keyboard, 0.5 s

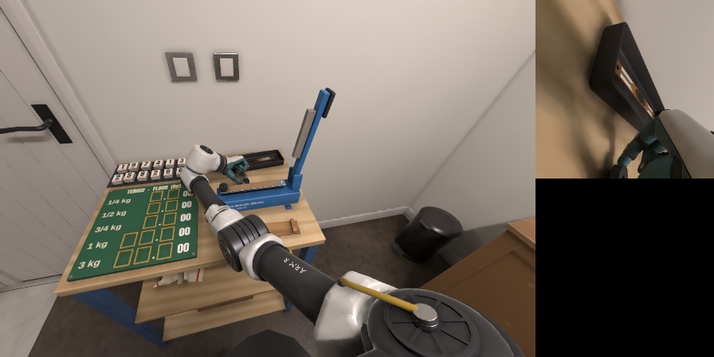R -64 534 584, 61 79 -8, 12 0 99, 12, tips 15 26 124, 15 62 126, 6 44 70, -10 40 61, -21 40 55. Base. Head -35 37. Camera 555, 4 67 74, 100 -6 0

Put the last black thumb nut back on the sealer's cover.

> d31 r55 s7 k1 q6 x12 index 1 -1 -1 middle 0 0 -4 ring 0 1 -4 little -1 0 -2
